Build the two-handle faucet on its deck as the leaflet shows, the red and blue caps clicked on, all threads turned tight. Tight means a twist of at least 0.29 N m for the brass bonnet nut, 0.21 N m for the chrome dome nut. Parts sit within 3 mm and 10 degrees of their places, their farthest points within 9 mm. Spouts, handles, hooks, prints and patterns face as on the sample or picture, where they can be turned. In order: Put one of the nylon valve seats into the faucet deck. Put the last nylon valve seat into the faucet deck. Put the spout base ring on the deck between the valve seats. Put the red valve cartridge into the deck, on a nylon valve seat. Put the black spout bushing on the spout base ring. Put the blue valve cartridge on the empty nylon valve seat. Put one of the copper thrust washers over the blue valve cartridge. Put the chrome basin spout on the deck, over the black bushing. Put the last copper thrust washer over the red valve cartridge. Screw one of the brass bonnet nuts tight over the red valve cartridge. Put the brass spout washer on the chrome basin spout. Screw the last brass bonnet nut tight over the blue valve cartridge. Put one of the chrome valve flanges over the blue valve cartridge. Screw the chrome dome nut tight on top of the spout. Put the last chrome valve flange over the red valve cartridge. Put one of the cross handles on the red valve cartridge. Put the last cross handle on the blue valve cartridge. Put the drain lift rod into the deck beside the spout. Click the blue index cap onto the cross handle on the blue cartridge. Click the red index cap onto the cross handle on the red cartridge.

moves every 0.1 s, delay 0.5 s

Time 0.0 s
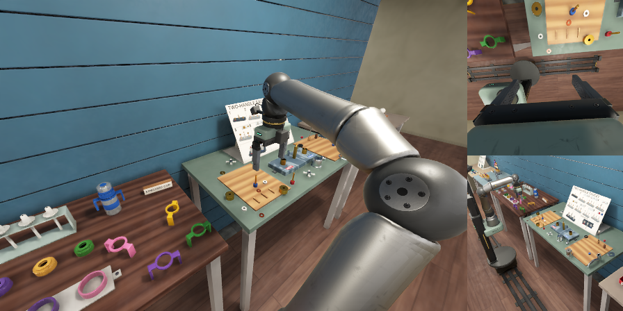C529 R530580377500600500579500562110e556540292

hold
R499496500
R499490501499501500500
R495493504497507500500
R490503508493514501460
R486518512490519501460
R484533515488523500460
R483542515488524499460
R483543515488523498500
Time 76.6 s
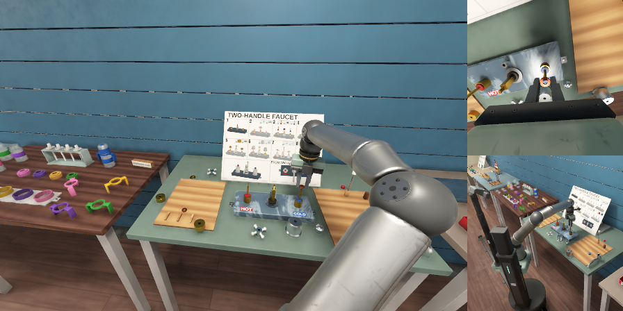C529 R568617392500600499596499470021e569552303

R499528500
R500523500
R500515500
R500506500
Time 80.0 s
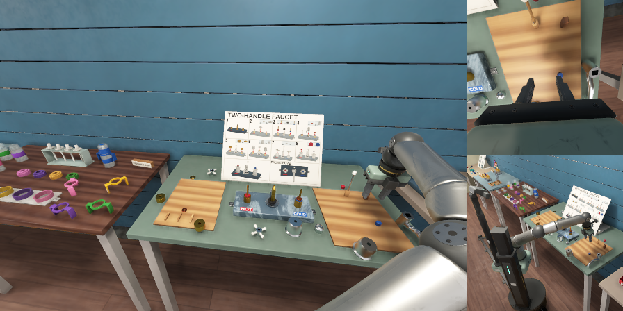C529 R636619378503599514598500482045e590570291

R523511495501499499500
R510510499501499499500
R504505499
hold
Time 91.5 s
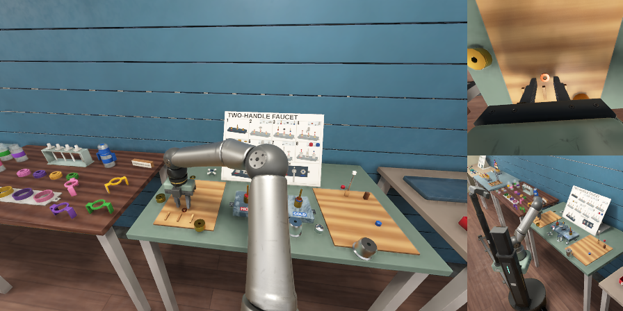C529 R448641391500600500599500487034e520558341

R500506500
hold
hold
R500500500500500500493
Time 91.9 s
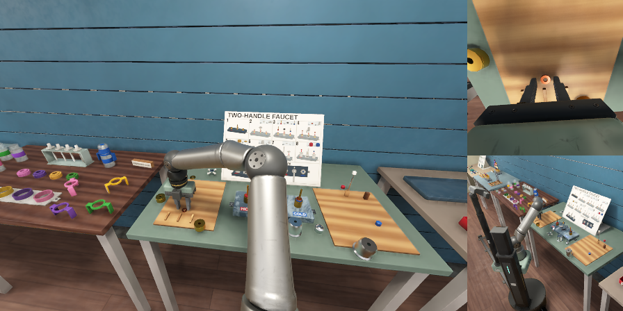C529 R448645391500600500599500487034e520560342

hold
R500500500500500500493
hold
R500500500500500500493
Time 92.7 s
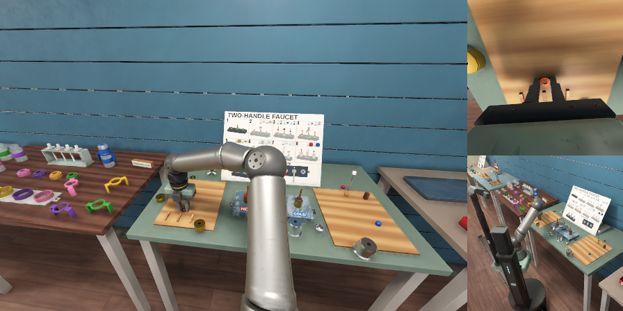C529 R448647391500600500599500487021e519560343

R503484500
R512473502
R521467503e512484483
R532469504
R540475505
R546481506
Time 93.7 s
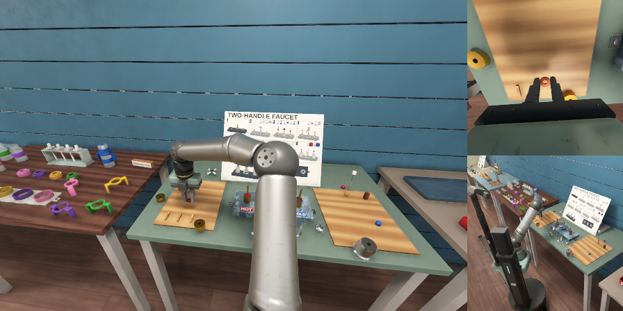C529 R459632392500600500599500487021e528552334

R548487506
R547487506
R546487506
R542490505
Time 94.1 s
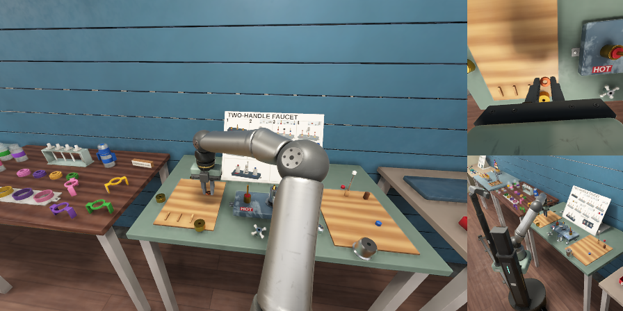C529 R480625395500600500599500487021e539549326

R535493504
R523498503500500499500
R513502502
R506503501
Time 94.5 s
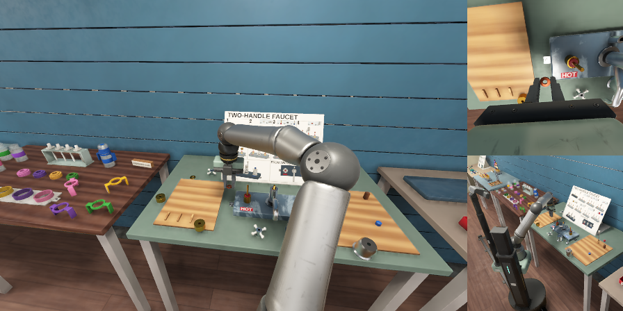C529 R501619397500600500599500487021e548548319

hold
hold
hold
R499505500500500501507
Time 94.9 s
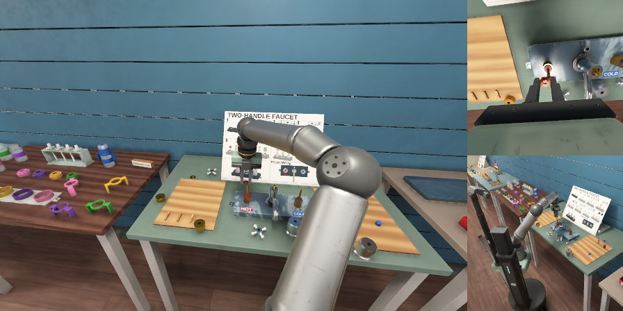C529 R514616399500600500599500487021e552548317

R499510500501500502500
R500514500501500502500
R500517500
R500524501
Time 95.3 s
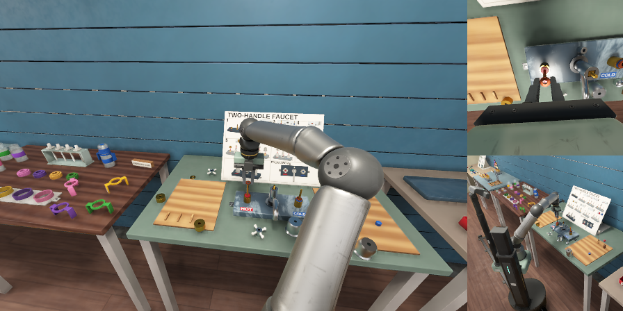C529 R515617399501600500599499487021e552548317

R500528500
R500523500
R500514500
R500506500
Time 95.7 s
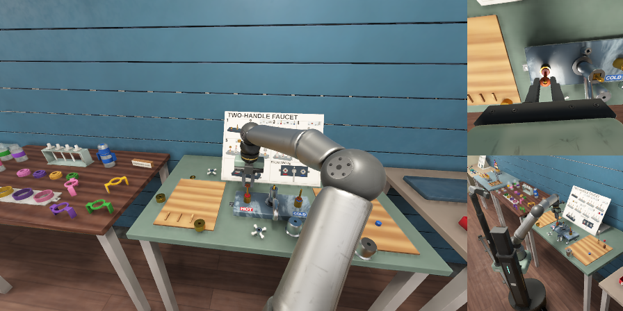C529 R515622399498600501599502487021e553549317

R500502500
hold
hold
R500501500500500500510
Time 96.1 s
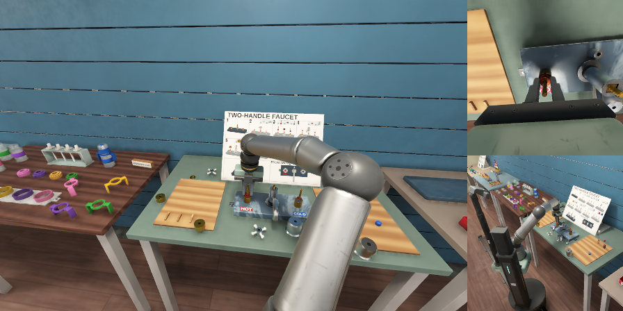C529 R515632399498600501599502487021e556552320

hold
hold
hold
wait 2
R500492500
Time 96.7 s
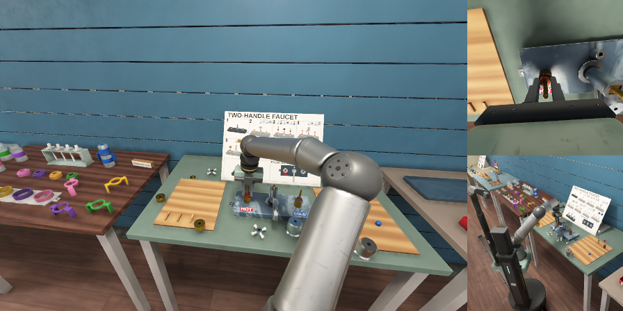C529 R515633399499600501599501487031e556553320

R500481500
R500466500
R497457500500499500500
R485462501500495500500
R470475503500490500500
R457493505499485500500
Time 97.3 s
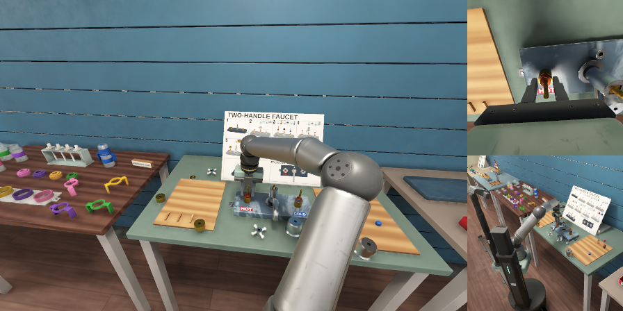C529 R515630399499600501599502487031e555551319

R450507505500482499523
R448513506500481499500
R447513505500481500500
R447514505500481500500
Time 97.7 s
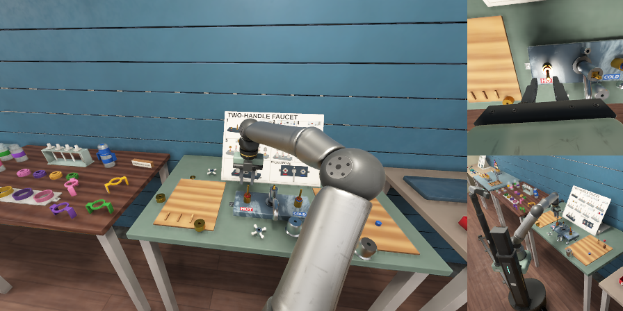C529 R512616399498600501600502490031e552549317

R447513505501481500500
R448513505501482500500
R448513505500482500500
R448513505500481500500
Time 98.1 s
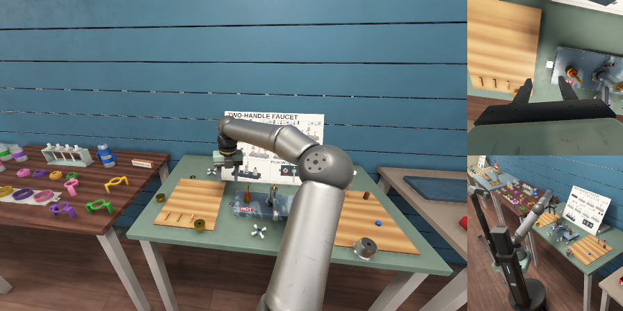C529 R492616401499600500599501516054e544552327

R448513505500481500500
R448513505500481500500
R447513505501482500500
R448513505501482500500
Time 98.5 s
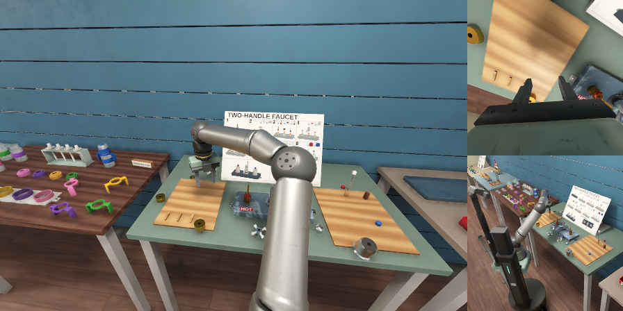C529 R466623404499600500589500546054e529561342

R448513505500482500500
R454515505500484500500
R462515504501486500500
R477514503501491500500
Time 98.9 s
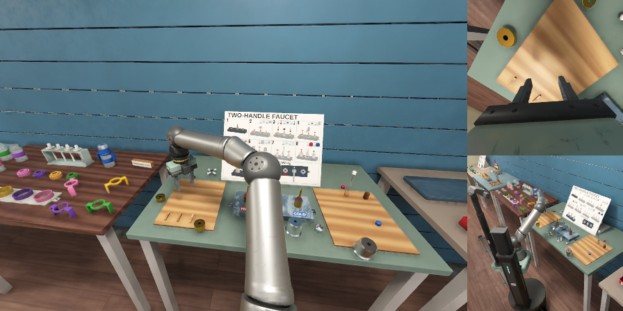C529 R443628406500600500571500570054e511571351

R489512501500496500500
R497506501
hold
R500500500
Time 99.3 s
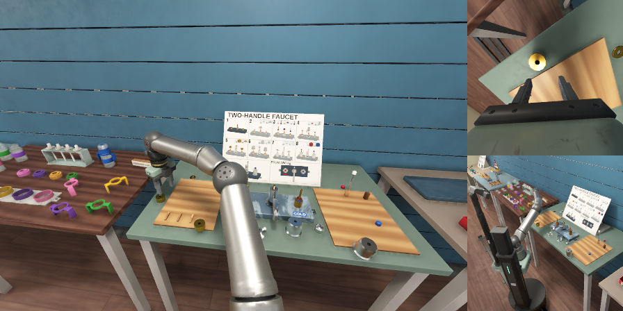C529 R422635408500600500551500586054e492582354

hold
R500501500
R501505500
R501511499
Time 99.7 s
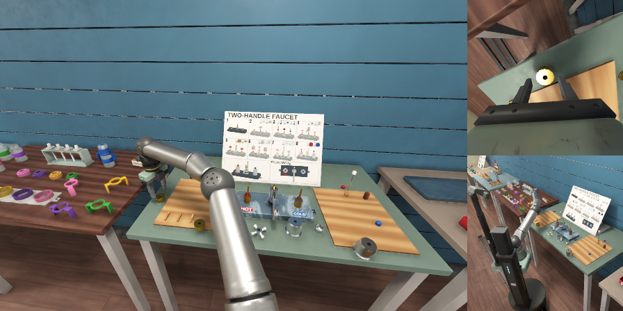C529 R417638409500600500546500589054e489584355

R500516500
R500518500
R500514500
R500508500
R500504500
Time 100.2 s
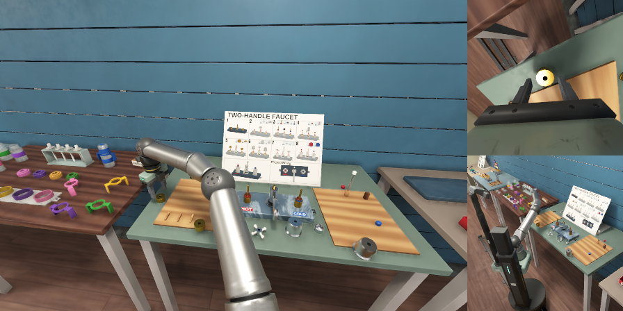C529 R417640409500600500546500589054e489585355

R500502500
hold
R500500500500500501460
R500500500500500501460
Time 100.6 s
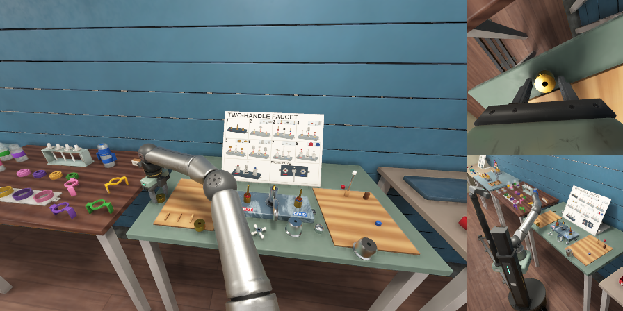C529 R417647409500600500546500589054e490587356

R500500500500500500460
R500500500500500500490
R500500500500500500490
R500500500500500500490
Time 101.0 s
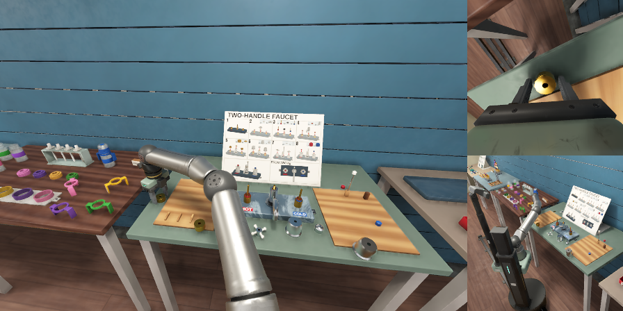C529 R417647409500600500546500589045e491587356

R500500500
hold
hold
hold
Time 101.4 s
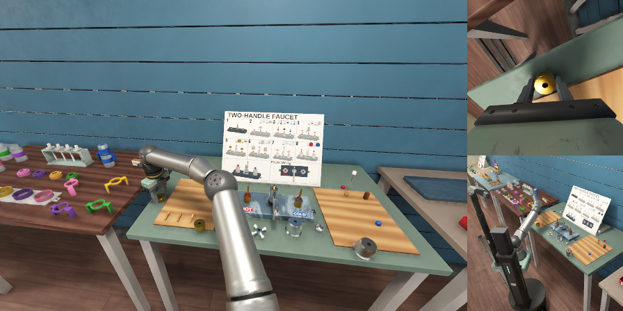C529 R417647409500600500546500589042e491587356

hold
R501492500
R504482500500498500500
R515471498500493500500
R526466497500488500500
R539470496500483500500e536476495
R546478496500479500500e544477494
R551484495499477500500
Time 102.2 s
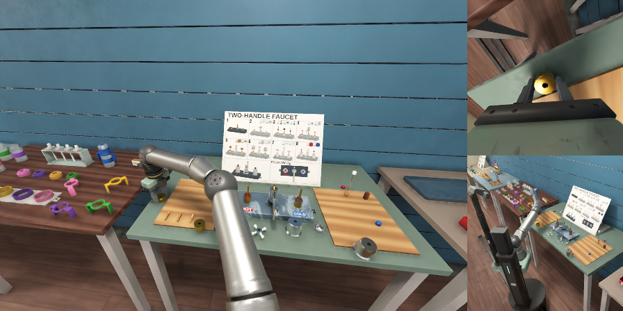C529 R417646409500600500546500589042e491587356

R551487494499476500500
R552488495499476499500
R552488495499476499500
R552488495499476500500
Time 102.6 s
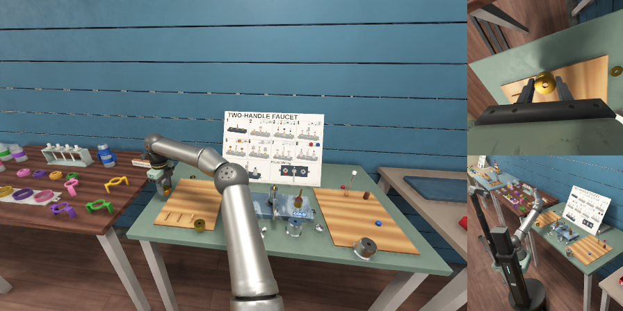C529 R431632408500600500526500597042e507576354

R552488495500476500500
R552488495500476500500
R552489495499476500500
R552489495499476500500
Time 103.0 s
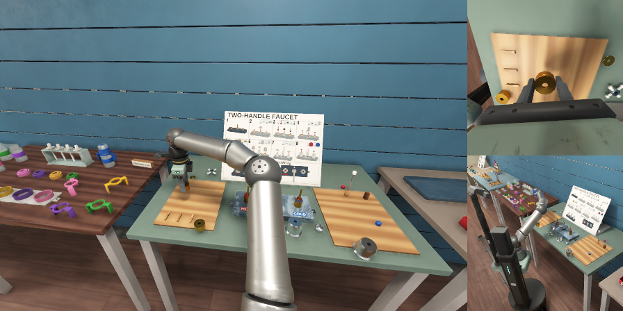C529 R451627405500600500495500600042e522572351

R551488495499476500500
R551488495499476500500
R551489495499476500500
R547492495500479500500
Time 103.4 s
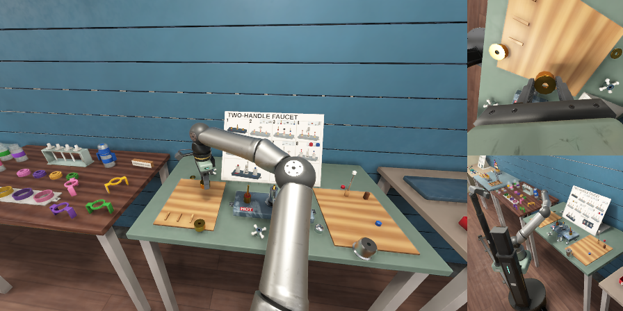C529 R476621403500600499455501589042e546569342

R539495496500482500500
R526499497499487500500e516509493
R515502499499492500500
R507502500
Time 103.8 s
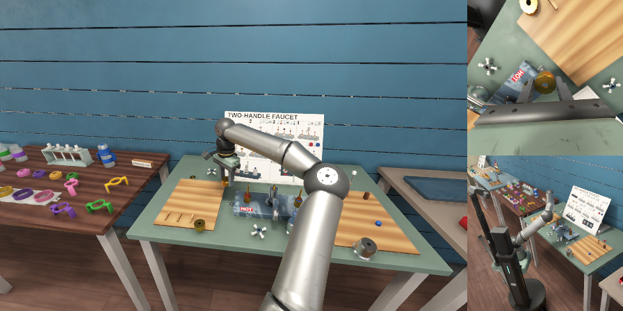C529 R496617401500600498429501570042e558570336

hold
R500500500
hold
R500501500500500500507
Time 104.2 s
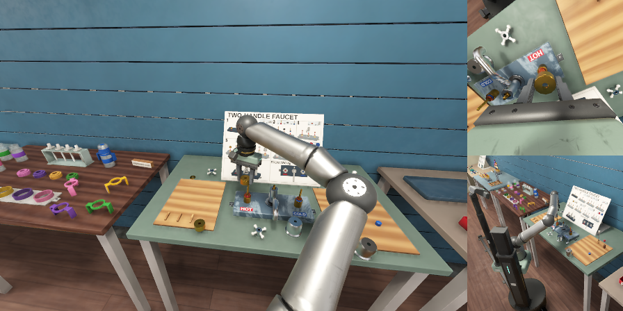C529 R514615399500600498412501547042e569574330

R500508500
R500515500
R500517500
R500516500
R500518500
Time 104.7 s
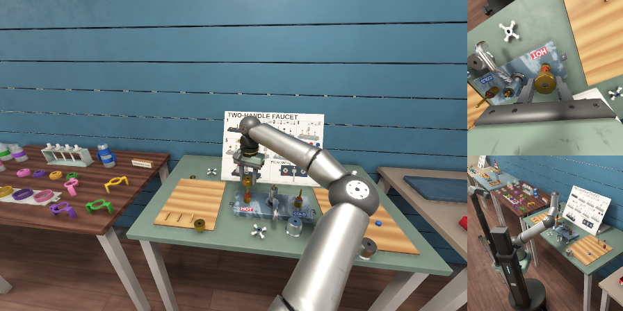C529 R515615399500600498411501546042e569574330

R500519500
R500520500
R500519500
R500515500
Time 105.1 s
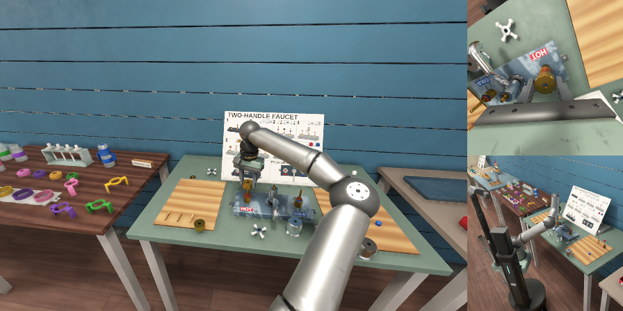C529 R515622399500600498411501546043e571576330

R500509500
R500504500
hold
hold
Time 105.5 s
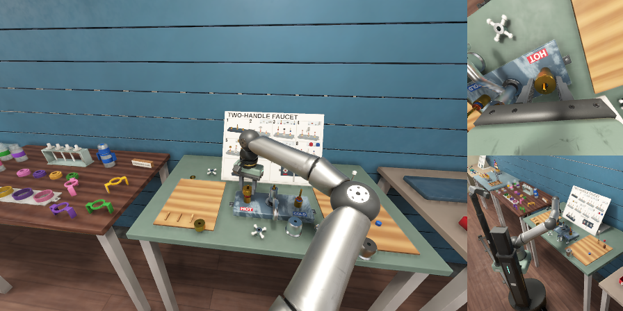C529 R515630399500600498411501546043e573580331

R500503500500522499490e499496499
R500503500500544499500
R500503500500552498500
R500503500500553498500
R500503500500553498500
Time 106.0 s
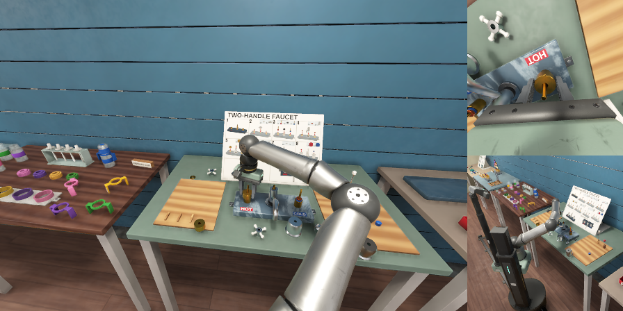C529 R515633399500600498411501546043e573580331

R500503500500553498500e489483495
R500502500499553498500
R500502500499553498500
R500502499499553498500
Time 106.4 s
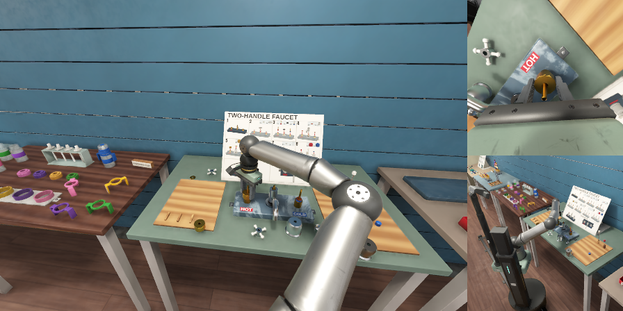C529 R515633399500600498454501589042e571574329

R500502499499553498500
R500502499500554498500
R500502499500554498500
R500502499500553498500
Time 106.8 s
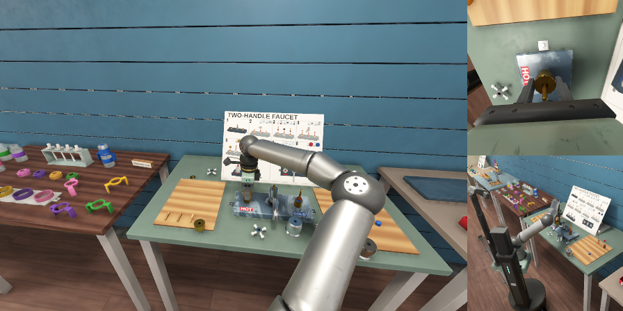C529 R515633399500600499531501595042e566566326

R500502499500553498500
R500501499499553498500
R499501499499553497500
R499501499499553497500
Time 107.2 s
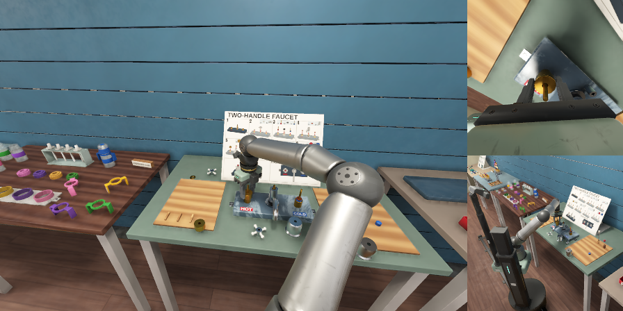C529 R515633399500600498585501553042e561560324

R499501499499552497500
R499501499499552497500
R499501499499553498500
R499500499498553498500e486494501
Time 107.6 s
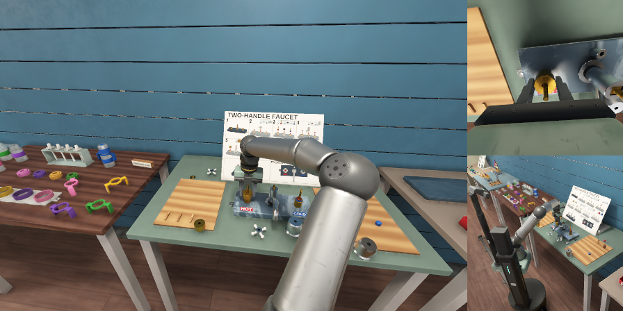C529 R515633399499600499597501476042e554553321

R499500499498552498500e493498503
R499500499498552498500e497501503
R499500500498549499500
R499500500498531499500
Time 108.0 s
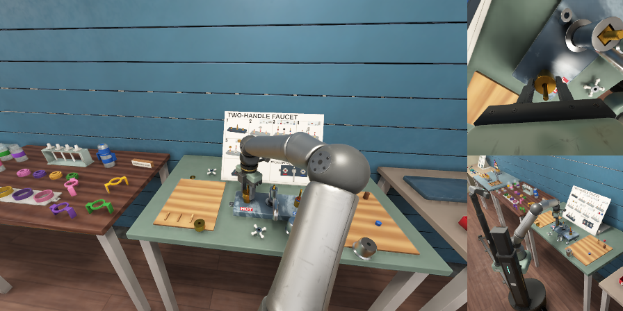C529 R515633399499600499542500409042e545546319

hold
R499500500499501500500
hold
hold
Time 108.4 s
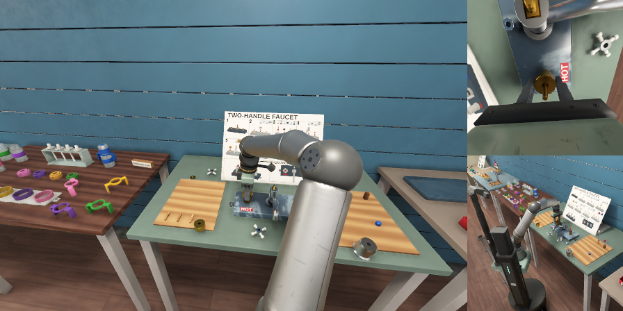C529 R515634399500600499466499406042e542545318

R499500500499500501510
R499500500499500501509
hold
hold
hold
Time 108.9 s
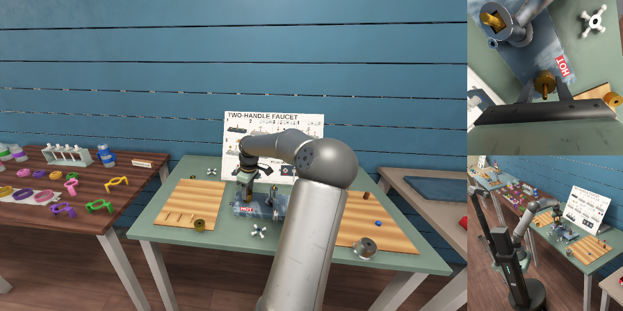C529 R515634399501600499449499414042e541545318

R500500500501500500500
R500499500502496500500
R500499500502477500500
R501500501501457500500
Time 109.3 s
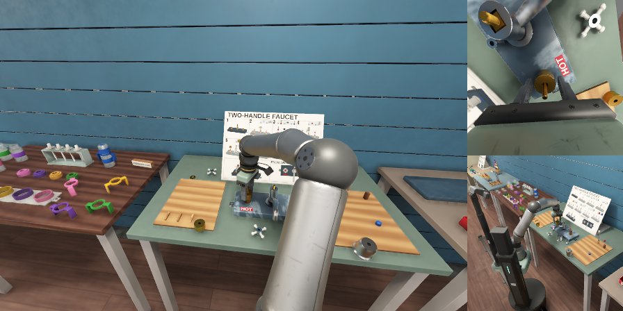C529 R515633399500600498449498414051e541545319

R501500500500447500500
R500500500500445500500
R500500500500446500500
R500501500499446500500
R500500500499446500500
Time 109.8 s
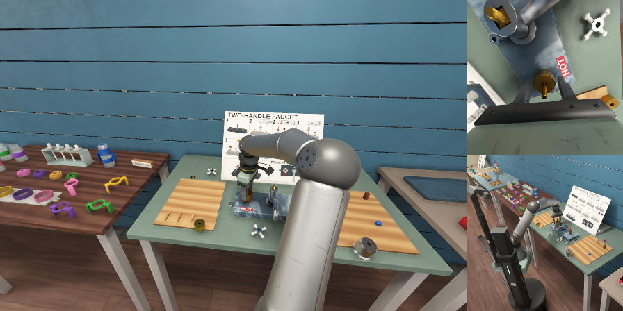C529 R515633399500600500471500404051e545546318

R500500500500446500500
R500500500500446500500
R500501500500446500500
R500500500500446500500
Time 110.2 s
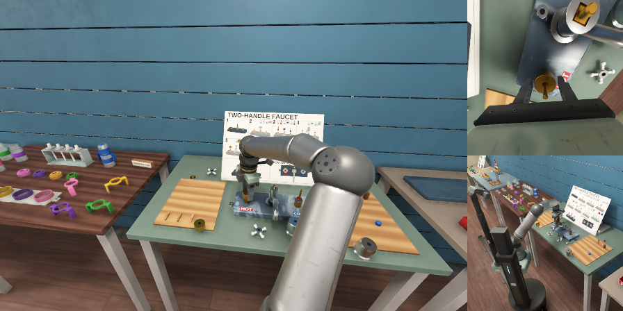C529 R515633399500600500541500409051e551550319

R500500500500446500500
R500500500500446500500
R500500500500445500500
R500500500500446500500
